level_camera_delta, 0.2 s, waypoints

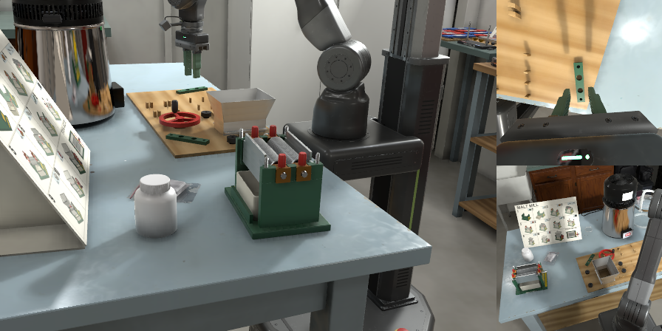R -158 359 1676, 0 100 -1, -63 1 78, 34. Base. Camera 1256, 1 36 93, 100 -3 0

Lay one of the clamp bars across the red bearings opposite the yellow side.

R498512502501501500500 B500500500
